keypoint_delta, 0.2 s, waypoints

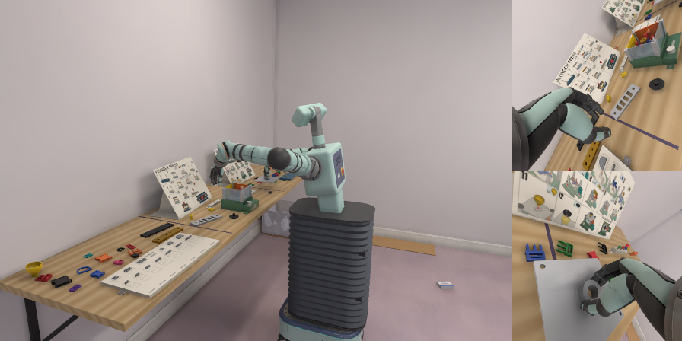R 85 600 2415, 0 100 0, -17 0 99, 32, tips 13 17 105, 20 61 106, 5 61 106. L -182 435 1624, 0 100 0, 62 0 -78, 23, tips 12 -22 105, 20 -57 105, 6 -57 105. Base. Camera 687, 0 22 97, 100 -1 0

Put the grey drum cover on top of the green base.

R469471433506500519493500484t501516497i499492499m500492498 L499501499498499504504499497t500500500m500500500 B499500500
